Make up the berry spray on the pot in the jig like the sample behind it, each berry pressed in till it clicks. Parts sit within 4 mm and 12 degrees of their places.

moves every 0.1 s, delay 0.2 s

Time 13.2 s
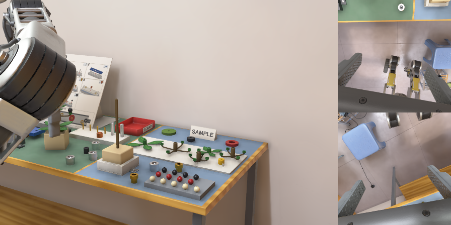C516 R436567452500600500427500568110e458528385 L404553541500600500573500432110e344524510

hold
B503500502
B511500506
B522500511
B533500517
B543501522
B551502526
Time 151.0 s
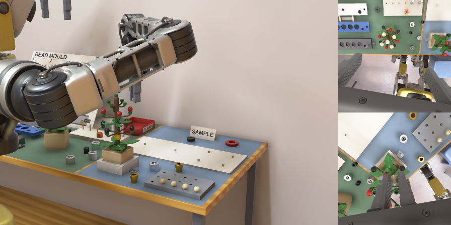C516 R472575559500600500549500413014e501526493 L412524599500600500574500433110e351499576

R491504506
hold
hold
hold
hold
R500500501
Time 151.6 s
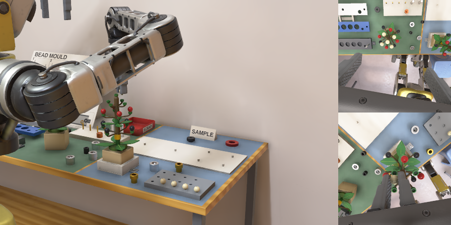C516 R467575562500600500551500414014e498526497 L412524599500600500574500433110e351499576

R500502501
R500511500
R500519500
R500515500
hold
hold
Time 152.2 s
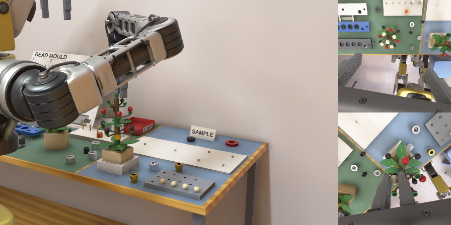C516 R467580562500600500551500414014e498528497 L412524599500600500574500433110e351499576

hold
hold
hold
R501506501
R501510501
R500513500
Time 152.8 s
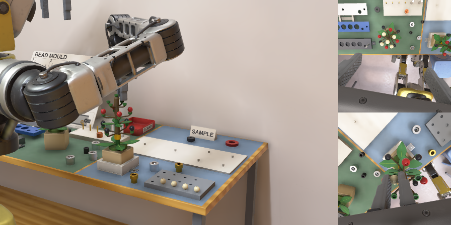C516 R467580562500600500551500414014e498529497 L412524599500600500574500433110e351499576

R500516500
hold
R500514500499499500500
R500508500
R500501499
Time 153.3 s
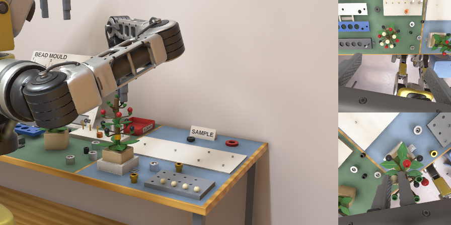C516 R467581562500600501551501414014e499529497 L412524598500600500574500433110e351499576

R500495499
R500490500
R500490500
hold
hold
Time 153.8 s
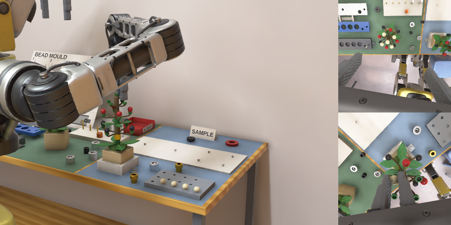C516 R467579562500600500552500415014e498528497 L412524599500600500574500433110e351499576

hold
hold
R500503500
R500506500500500500512
hold
R500499499
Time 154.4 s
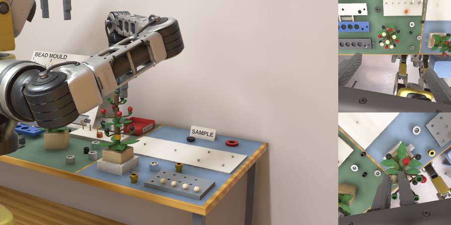C516 R467579562500600500552500415026e498528497 L412524599500600500574500433110e351499576

R501484498
R505472494500501500500
R515485480500504500500
R525507466500507500500
R531520460500507500500e530506459
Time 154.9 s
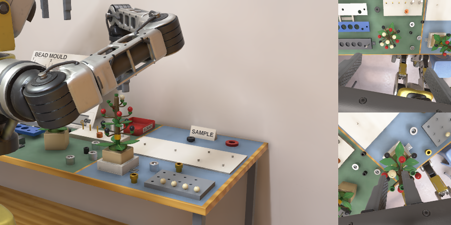C516 R470572558500600500550500413026e500525493 L412524599500600500574500433110e351499576

R530523459499507501500e527508458
R529523459499507500500
R529524460500507500500
R529526462500507500500
R528530463499507500500
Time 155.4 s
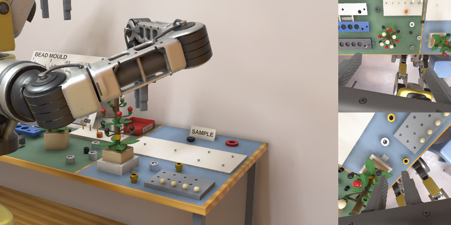C516 R487586534500600501537501407026e514530470 L412524599500600500574500433110e351499576

R524536467499506500500
R520542473500505500500
R513548482500503500500
R507551490e503520495
R503552497e502518503
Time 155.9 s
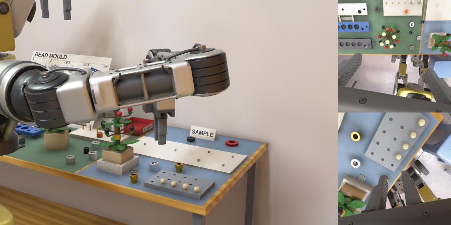C516 R497605521500600500528500404026e520541453 L412524599500600500574500433110e351499576

R501549500
R500539500
R500526500
R500513500
hold
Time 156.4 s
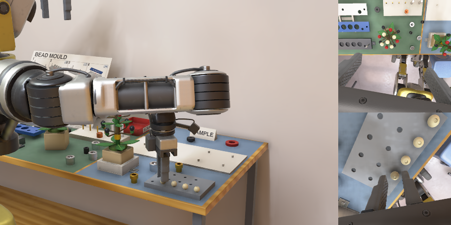C516 R498628520500600500528500404026e520550455 L412524599500600500574500433110e351499576

hold
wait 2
R500499500500500500487
hold
R500500500
R500500500500500500497
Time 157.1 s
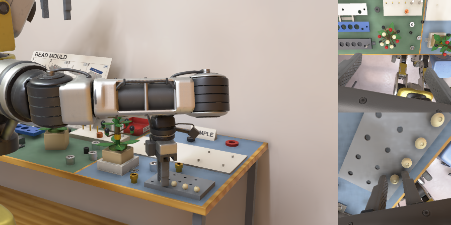C516 R498628520500600500528500404014e520551455 L412524599500600500574500433110e351499576

R500492500
R500477500
R498462502
R495454504
R489453508500498500500e497478507
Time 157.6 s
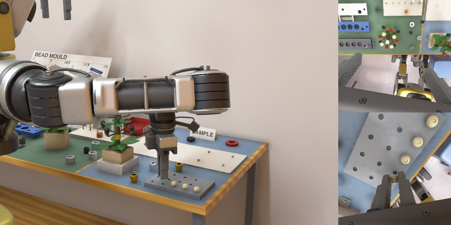C516 R498619520500600500528500404014e520547454 L412524599500600500574500433110e351499576

R483455513500496500500e495476516
R476459518500495500500
R471465522500495500500
R469468524499494500500
R468469525499493500500
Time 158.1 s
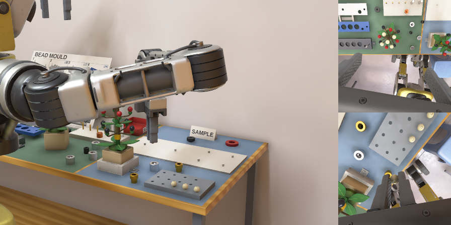C516 R487596528500600500535500406014e518536463 L412524599500600500574500433110e351499576

R467470526500493500500
R466470526501494501500
R467470525500494501500
R467470525500494500500
R471479522500494500493
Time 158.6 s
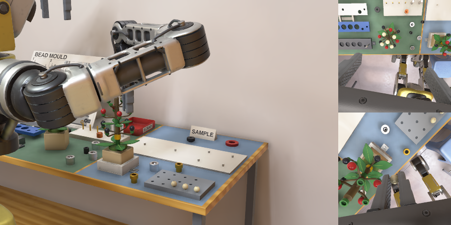C516 R470580542500600500546500411014e509527481 L412524599500600500574500433110e351499576

R478493516500495500500
R487503510
hold
hold
hold
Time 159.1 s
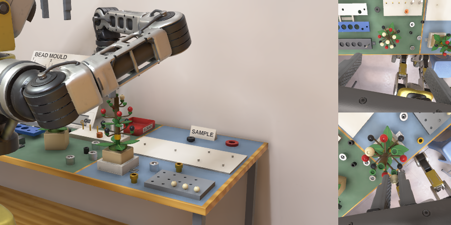C516 R460575549500600499552499414014e502524491 L412524599500600500574500433110e351499576

hold
R500500500
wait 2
R500499500
R500501500
R499510500
R499518500
R500514500
hold
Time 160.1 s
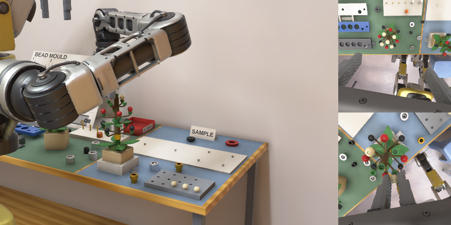C516 R460579549500600499551499414014e502526491 L412524599500600500574500433110e351499576

R501503499
hold
hold
R500502500
hold
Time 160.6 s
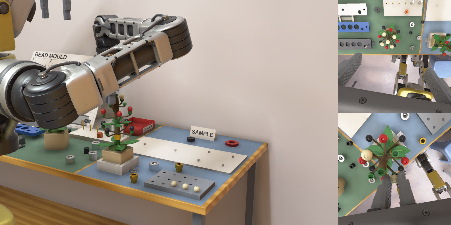C516 R460580549500600500551500414014e503526491 L412524599500600500574500433110e351499576

hold
hold
R500505500
R500510500
R500513500e501502500
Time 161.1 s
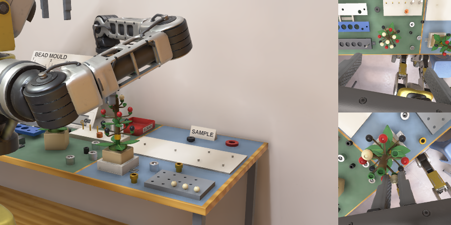C516 R460580549500600500551500414014e503527491 L412524599500600500574500433110e351499576

R501515500
R501515499
R501514500
R501507500
R501500500
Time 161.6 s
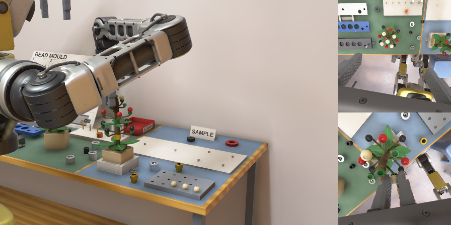C516 R460581549500600500551500414014e503526491 L412524598500600500574500433110e351499576

R501494500
R501489500
R500490501
hold
hold
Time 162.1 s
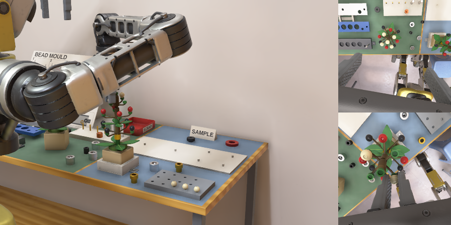C516 R460578549500600499551499414014e502525491 L412524599500600500574500433110e351499576

hold
hold
R500503500
R500506500501500500512
hold
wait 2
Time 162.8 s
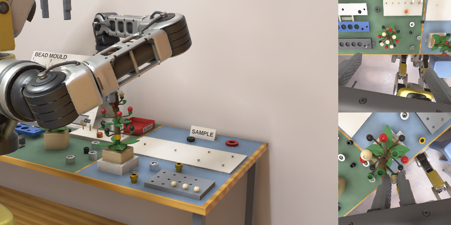C516 R460579549500600500551500414026e502525491 L412524599500600500574500433110e351499576

R500498500
R501484499
R505473496500502500500
R517483487500508500500
R530503479499515500500
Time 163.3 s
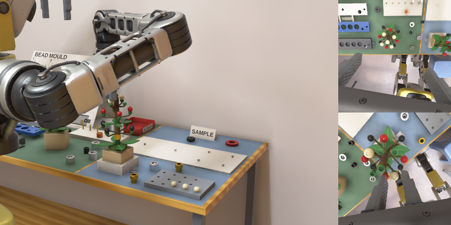C516 R460573548500600500551500414026e502523489 L412524599500600500574500433110e351499576

R537515474499518500500
R538519473500518500500
R537520473500518500500
R537520473500518500500
R537520473500518500500
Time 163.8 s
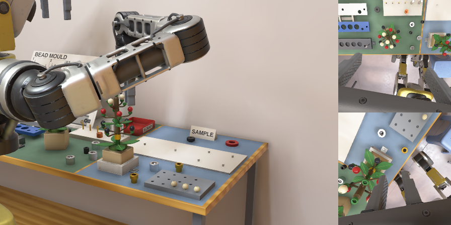C516 R481580534500600500518500402026e513527472 L412524599500600500574500433110e351499576

R537520473500518500500
R536524474499518500500
R534529475499517500500e506513467
R529536478500515500500
R524541483500512499500
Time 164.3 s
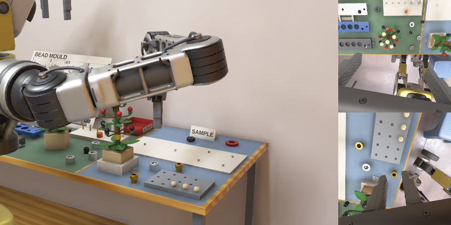C516 R500594520500600500486500401026e519534452 L412524599500600500574500433110e351499576

R516547489500507499500
R508550495500503500500
R502550498500501500500
R500546500
R500535500e501511507
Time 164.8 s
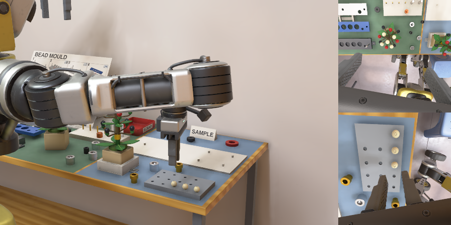C516 R505617515500600500476500403026e520545447 L412524599500600500574500433110e351499576

R500524500
R500512500
R500504500
hold
hold
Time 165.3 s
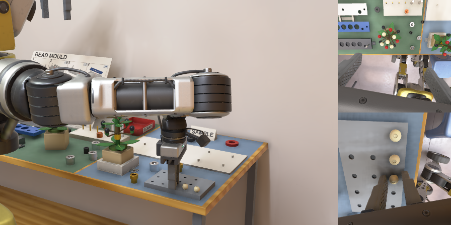C516 R505629515500600500476500403026e521549449 L412524599500600500574500433110e351499576

hold
hold
R500500501
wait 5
R500500500500500500487
hold
hold
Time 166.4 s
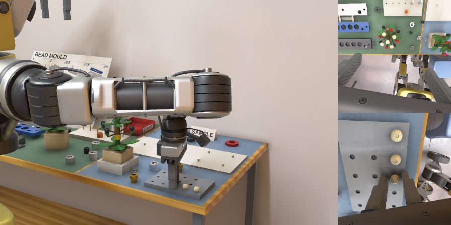C516 R505629516500600500476500403020e521549449 L412524599500600500574500433110e351499576

R500500500500500500497
R500491500
R500476500
R499461501
R497453502
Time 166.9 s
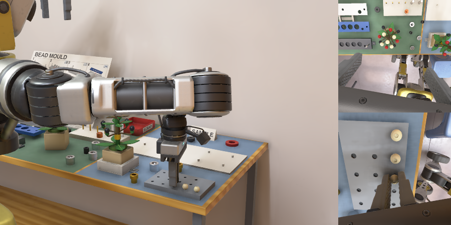C516 R505622516500600500476500403014e521548448 L412524599500600500574500433110e351499576

R493450506
R489451510e497478508
R482455516e496476516
R476460521
R472465525
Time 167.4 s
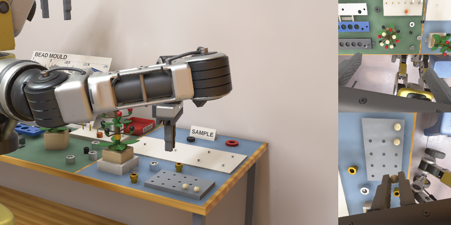C516 R501598520500600500476500403014e519537451 L412524599500600500574500433110e351499576

R469470528
R466475530
R465476531
R465477531
R465477531
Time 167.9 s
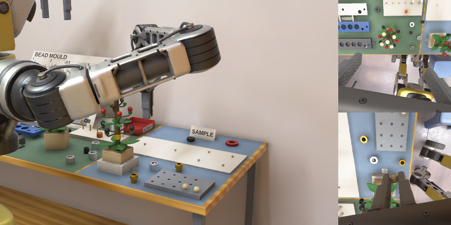C516 R484582535500600500476500403014e514527470 L412524599500600500574500433110e351499576

R465477531
R465477531
R465480531500500500493
R465486531
R472500525
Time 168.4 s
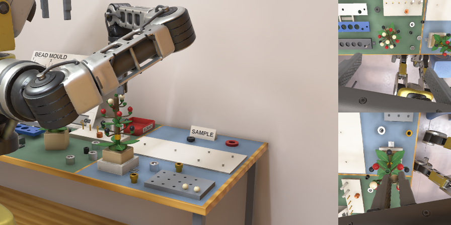C516 R463569554500600499476499403014e500520490 L412524599500600500574500433110e351499576

R485517514
R496522505
R500513500
hold
hold
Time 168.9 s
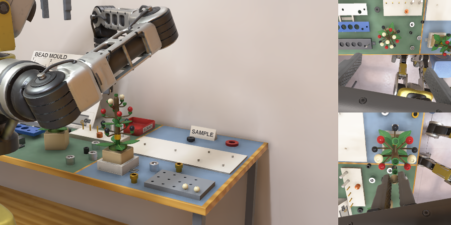C516 R457575559500600499476500403014e495522498 L413524599500600500574500433110e351499576

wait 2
R500499501
R499501501
R499510500
R500519500
R500515500
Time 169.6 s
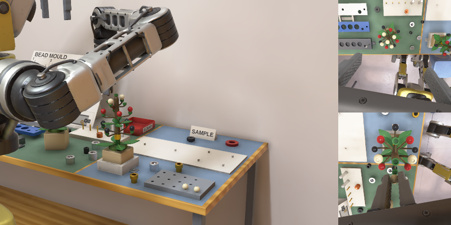C516 R457577559500600500476500403014e495523498 L412524599500600500574500433110e351499576

hold
hold
hold
hold
R500505500
R500510500
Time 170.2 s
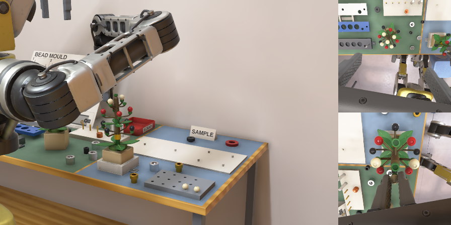C516 R457580559500600500476500403014e495524498 L412524599500600500574500433110e351499576

R500513500e501502500
R500515500
R500515500
R500513499
R501507499
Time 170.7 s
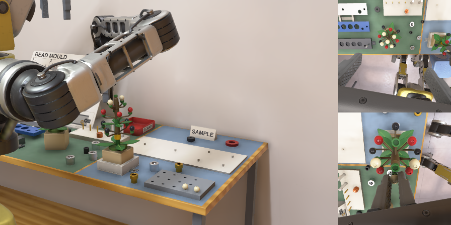C516 R457581559500600501476501403014e495524498 L412523598500600500574500433110e351499576

R501500499
R501494500
R500489500
R500490500
hold
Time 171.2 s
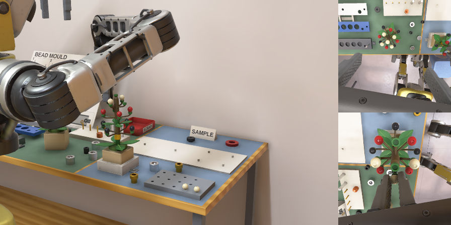C516 R457579559500600500476500403014e495523498 L412524599500600500574500433110e351499576

hold
hold
hold
R500504499
R500507499500500500512
R500506500
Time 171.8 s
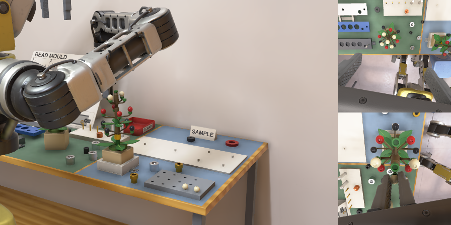C516 R457578559500600500476500403014e495523498 L412524599500600500574500433110e351499576

R500499500
R500483500
R502469498
R511471490
R523484481
